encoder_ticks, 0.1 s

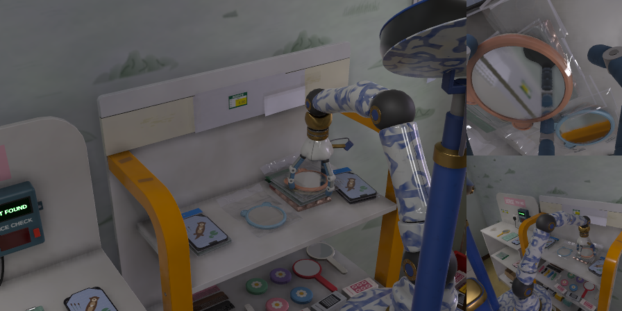R joints 10 27 1 87 -1 66 -131, 551 -86 63, 1 -1 -100, -52 85 -1, 116, tips 0 -76 147, 48 28 149, -56 37 147. Torso joints 537. Base. Camera -607 900 950, 75 -46 -47, -53 -85 -2
2163,2354,2055,3035,2037,2796,561,116,0,-76,147,48,28,149,-56,37,147,537,0,0,2048

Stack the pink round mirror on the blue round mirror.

2163,2347,2056,3025,2037,2814,562,96,0,-60,149,41,23,148,-43,21,148,537,0,0,2048
